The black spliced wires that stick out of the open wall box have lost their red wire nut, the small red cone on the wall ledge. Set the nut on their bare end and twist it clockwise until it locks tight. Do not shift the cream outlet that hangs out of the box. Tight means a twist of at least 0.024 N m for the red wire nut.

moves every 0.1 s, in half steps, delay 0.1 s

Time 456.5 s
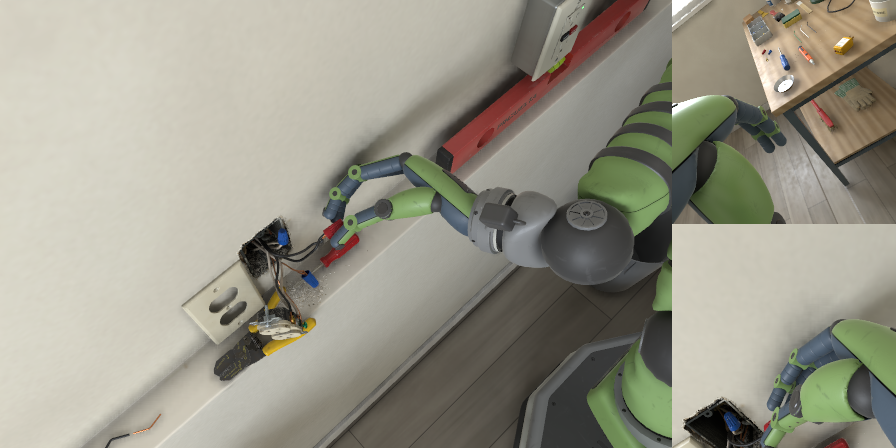C563 R491644323411543483477490597016t515526646i523557644m506557644e613637373 L554641194500600500575500566118t515527641i523390644m506390644e666613200

R508508500582458551500e554566552
R506508500580458549500e546574556
R506506500578460549500e534592565
R506506500576460549500e515620577
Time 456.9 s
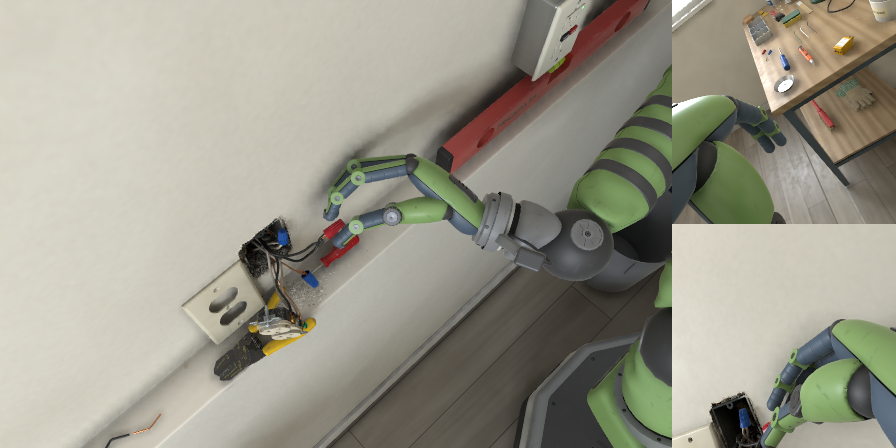C563 R492644324406527478466443575016t515526646i523557644m506557644e621646381 L554641194500600500575500566118t515527641i523390644m506390644e666613200

R504506502576460549500
R502506504571464544500e495646578
R502506504561470538500
R502506504543480525500
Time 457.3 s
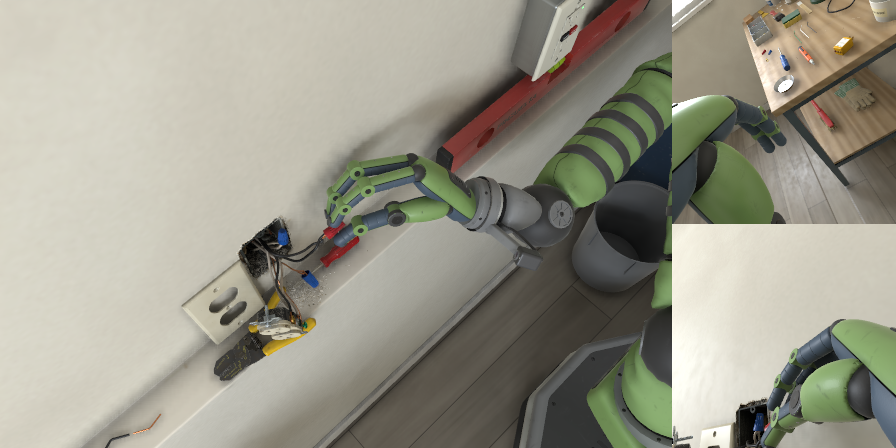C563 R492645324407514466473412538016t515526646i523557644m506557644e623665393 L554641194500600500575500566118t515527641i523390644m506390644e666613200

hold
hold
hold
hold
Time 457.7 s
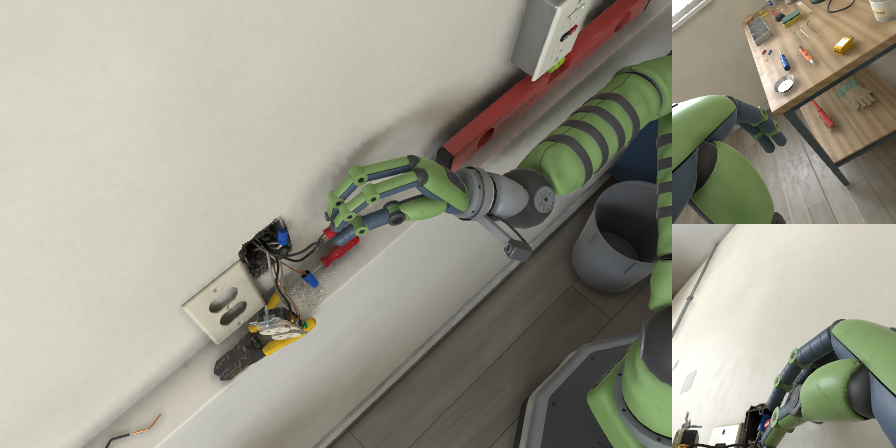C563 R492646324408511462479405523016t515526646i523557644m506557644e622677398 L554641194500600500575500566118t515527641i523390644m506390644e666613200

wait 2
R500496498t500502500i500498500m500498500
R500496498498500500500t500505500i500495500m500495500
R500494498488506494500i500495500m500495500
R500494496474514485500t500505500i500495500m500495500e505440478
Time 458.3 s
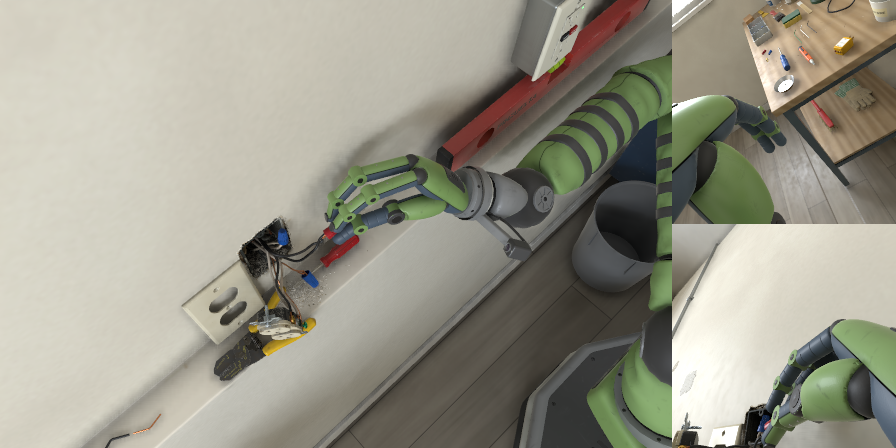C563 R492645324408511462479405524010t515529646i523554644m506554644e622677398 L554641194500600500575500566118t515527641i523390644m506390644e666613200

R502492494455522472500t500502500i499499499m500499499
R502492492439530464500t500507500i499497499m500499499
R502492492429536458500t501511500i499496498m500498498e494366428
R500494492423540453500i499496498e482376427
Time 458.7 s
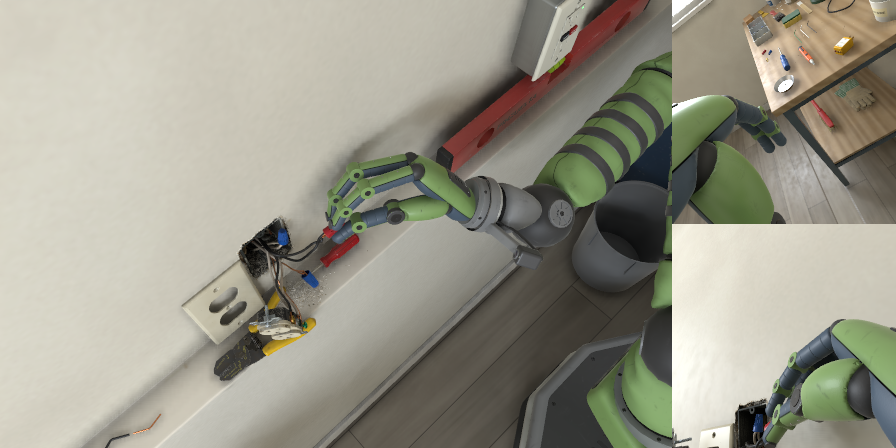C563 R492644324406516469470418549006t514530646i523550643m506552644e623665393 L554641194500600500575500566118t515527641i523390644m506390644e666613200

R500494492422540451500t502510499i499496498m500496498e470392431
R500494492422542449500e460408437
R500492494420542449500e452422440
R498492494420542449500e446432444
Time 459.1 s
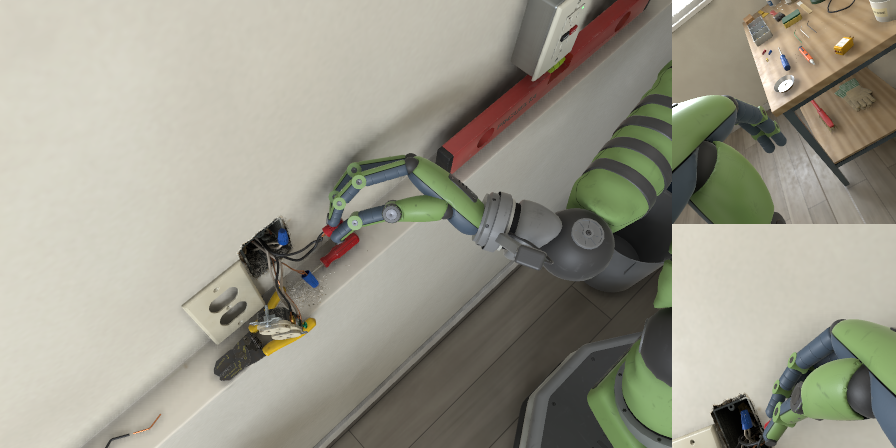C563 R491644324407530480468455583004t515532646i522550643m506552643e620647382 L554641194500600500575500566118t515527641i523390644m506390644e666613200

R498492494418540449500e444440448
R498492494420540449500e442446450
R498492496418540449500e444454452
R496490498420540449500e446458452
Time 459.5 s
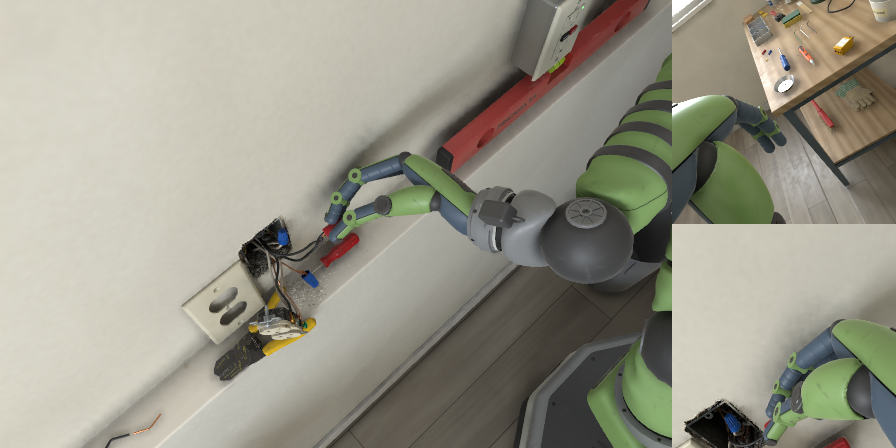C563 R491644323413547483483504598004t515532646i522550643m506552643e611638374 L554641194500600500575500566118t515527641i523390644m506390644e666613200

R496490500418540449500e447464454
R496492502420540449500
R496494502427536456500
R498494502439530462500
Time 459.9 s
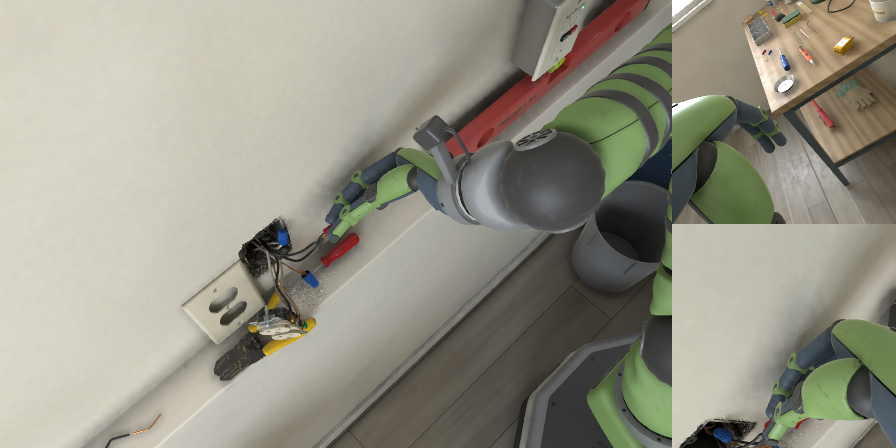C563 R491643323424561476511548587004t514532646i522549642m506553644e603632367 L554641194500600500575500566118t515527641i523390644m506390644e666613200

R498494500459520475500t503510500i499496499m500493498
R500496500476512485500
hold
Ri500497499m500491496
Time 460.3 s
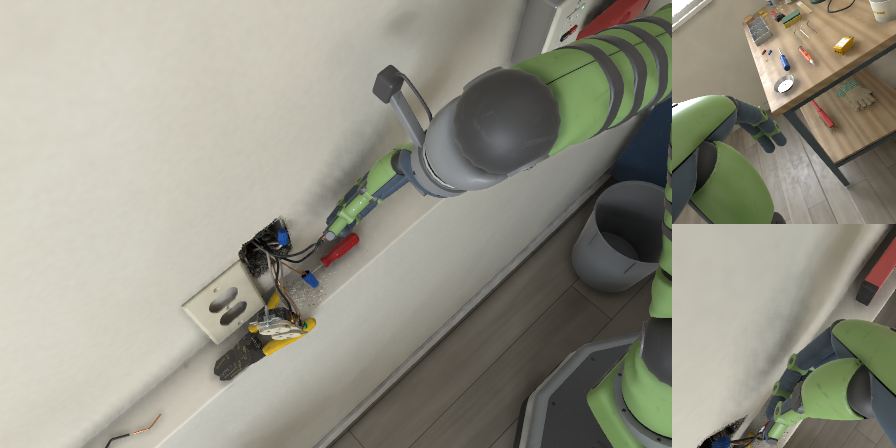C563 R491643323430565470528563572002t514533646i522547642m506553645e598629363 L554641194500600500575500566118t515527641i523390644m506390644e666613200

hold
hold
R502498498502498502500t501505500i500499500m499495498
R502498498506498504500t500501500i499500500m500499500
R504498498514494508500t500499500i500501500m500501500
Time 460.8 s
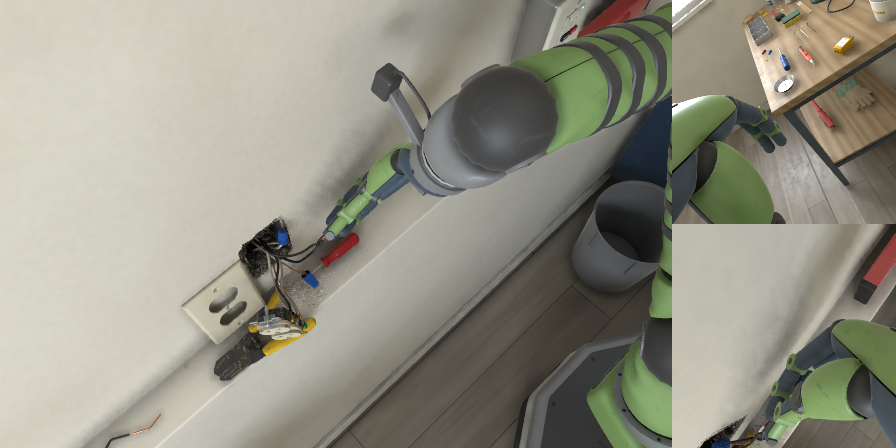C563 R491643323430565470528564572002t514532646i523547642m506553645e598629363 L554641194500600500575500566118t515527641i523390644m506390644e666613200

R504500496524488515500t500499500i500502500m500502500
R506500494541480525500t500498500i500503500m500502499
R508502492557472534500t500497500i500503500m500503499
R510502492569466540500t501495500i500506500m500503499e537524535
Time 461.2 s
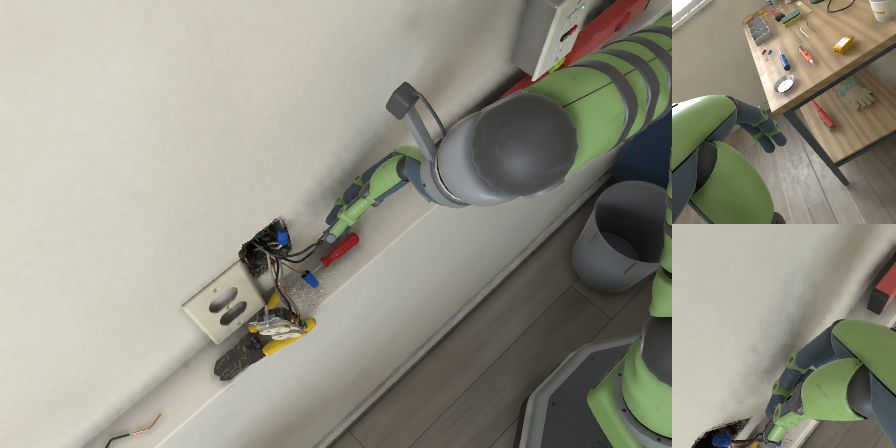C563 R491643323426562474518554582007t514530646i523549642m506555645e600630364 L554641194500600500575500566118t515527641i523390644m506390644e666613200

R510504492573464544500t501495500i500507501m500502499e541530539
R510504494575464546500t501497500m500500499e545534541
R508504496575464546500m500499500e549536542
R508504496575462546500i500500501e551540542
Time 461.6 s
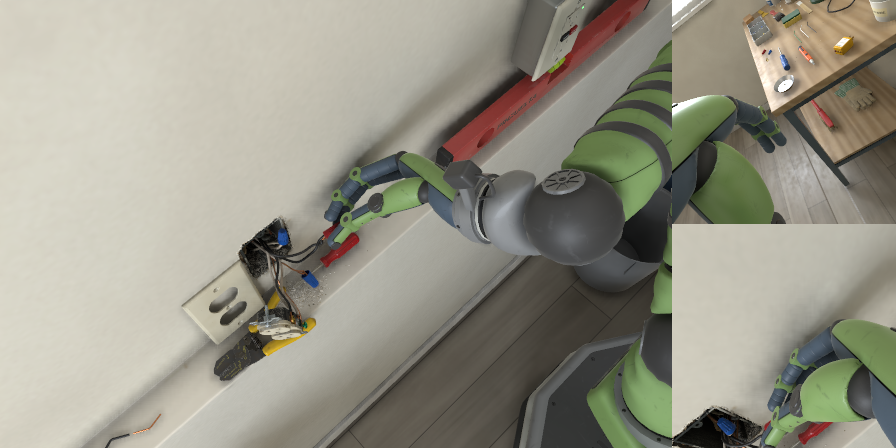C563 R491644323417552482491519598015t515526646i523556643m506557644e606634370 L554641194500600500575500566118t515527641i523390644m506390644e666613200

R508504496575462546500e553544544
R508506498575462546500e555548544
R508506498575462546500e553552546
R508508500575462546500e550560548
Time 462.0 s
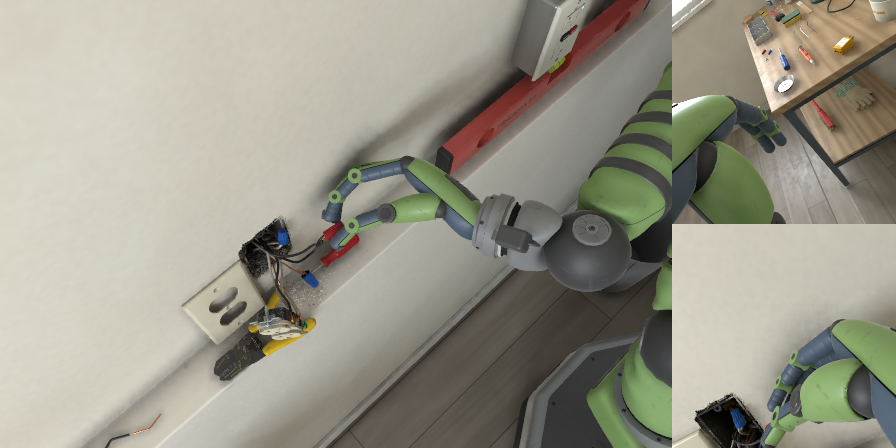C563 R491644323409537483472474592015t515526646i523556644m506557644e614640376 L554641194500600500575500566118t515527641i523390644m506390644e666613200

R506508500575462544500e542570551
R506508500567466540500
R506506500555472534500
R506504498535482523500
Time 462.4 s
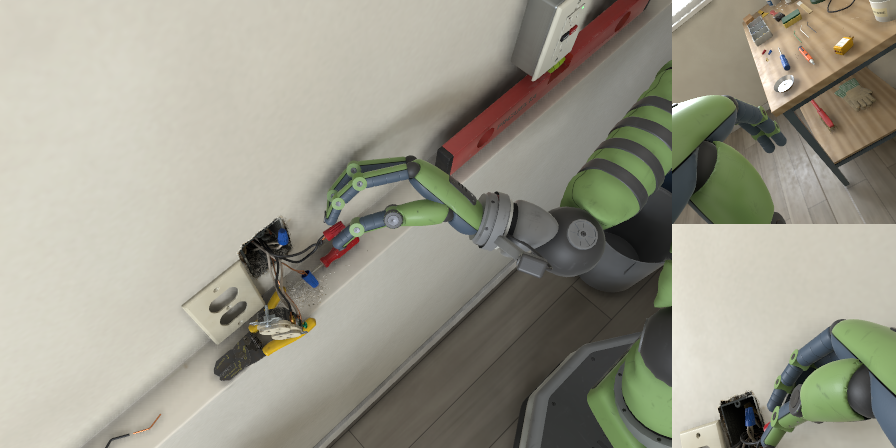C563 R492645323406524476466435568015t515526646i523556644m506557644e622650384 L554641194500600500575500566118t515527641i523390644m506390644e666613200

hold
R502498498
hold
hold
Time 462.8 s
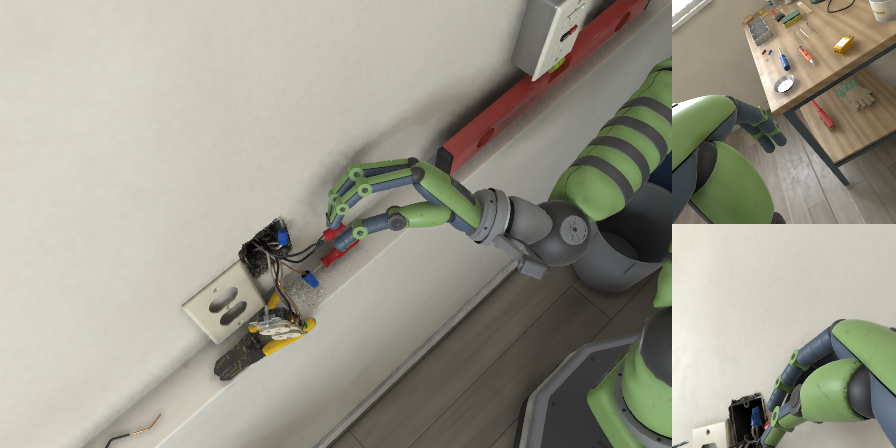C563 R492645323406519473468425558015t515526646i523556644m506557644e623655387 L554641194500600500575500566118t515527641i523390644m506390644e666613200

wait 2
R502496500t500503500i501497500m500497500
R502496500500502498500t500505500i501495500m500494500
R502494500490506492500i500494500
R502494498476512485500t500501500i499498499m500499499
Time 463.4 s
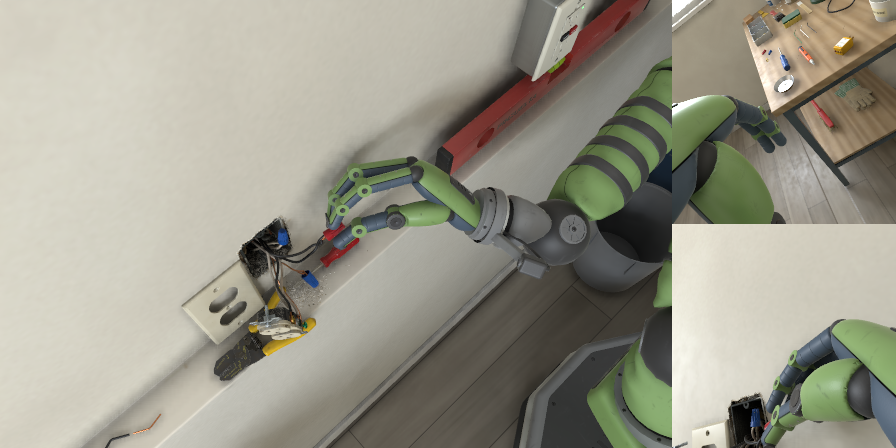C563 R492645323406519473468425558010t515529646i523554644m506554644e623655387 L554641194500600500575500566118t515527641i523390644m506390644e666613200

R502492496457522475500t500505500i499498499m500500499e485444463
R500490496441530466500t500510500i499497498m500498499e474434453
R500490494431536458500t501511500i499496498m500497499e462430449
R500490494427538456500t501511499i499495498m500496498e456434449
